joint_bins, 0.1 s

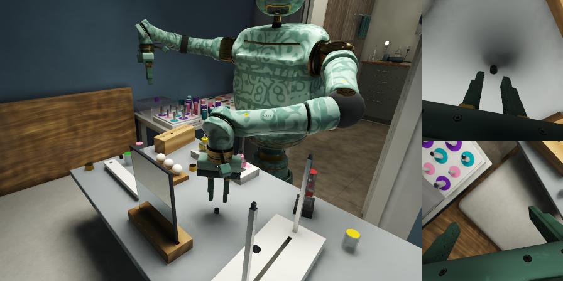R joints 106 88 -84 111 142 -129 95, 377 -465 1056, -1 0 -100, 42 91 0, 110. L joints 81 35 -86 80 107 -98 -63, 551 211 856, 0 0 -100, 66 -75 0, 28. Torso joints 312. Base. Camera 946 617 1275, -61 -68 -41, -75 66 2

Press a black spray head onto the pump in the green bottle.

128 128 128 128 128 128 128 255 124 126 128 124 124 132 125 73 128 128 128 128
